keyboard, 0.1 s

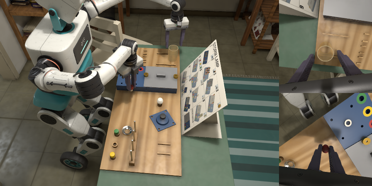R -59 941 832, -1 100 -1, 74 1 67, 21. L 188 927 1148, 0 100 0, -98 0 -18, 75. Base. Camera 1049, -1 77 64, 100 2 0

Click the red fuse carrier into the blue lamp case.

R> d7 f1 w26 q5 x11
